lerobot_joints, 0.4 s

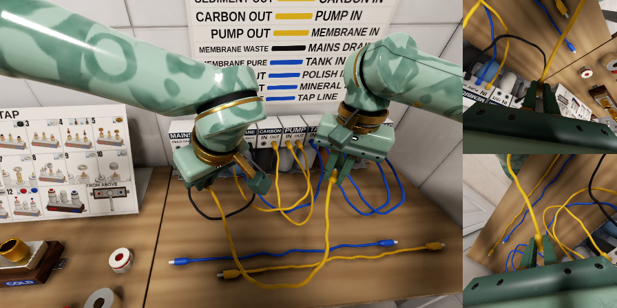R joints 108 52 -80 112 145 -128 141, 473 -241 196, -3 1 -100, 58 81 -1, 13. L joints 138 6 -112 106 -107 94 -84, 477 24 199, 32 21 -92, -54 84 0, 13. Torso joints 225. Base. Head -5 39. Camera 202 -7 489, 77 -6 -63, -8 -100 0
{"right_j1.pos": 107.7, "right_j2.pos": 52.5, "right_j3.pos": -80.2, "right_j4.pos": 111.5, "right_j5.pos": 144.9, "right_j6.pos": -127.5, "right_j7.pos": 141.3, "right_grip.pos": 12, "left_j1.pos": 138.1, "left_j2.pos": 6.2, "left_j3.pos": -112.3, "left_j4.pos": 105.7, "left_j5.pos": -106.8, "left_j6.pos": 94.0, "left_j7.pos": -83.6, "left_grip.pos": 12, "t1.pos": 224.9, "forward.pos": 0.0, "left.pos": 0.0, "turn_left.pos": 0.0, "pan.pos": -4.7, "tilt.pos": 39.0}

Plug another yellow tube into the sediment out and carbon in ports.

{"right_j1.pos": 101.1, "right_j2.pos": 34.6, "right_j3.pos": -74.1, "right_j4.pos": 91.2, "right_j5.pos": 138.8, "right_j6.pos": -133.0, "right_j7.pos": 123.0, "right_grip.pos": 0, "left_j1.pos": 133.0, "left_j2.pos": 6.7, "left_j3.pos": -115.0, "left_j4.pos": 95.0, "left_j5.pos": -108.9, "left_j6.pos": 84.6, "left_j7.pos": -103.7, "left_grip.pos": 0, "t1.pos": 225.2, "forward.pos": 0.1, "left.pos": 0.0, "turn_left.pos": 0.0, "pan.pos": -4.8, "tilt.pos": 39.2}
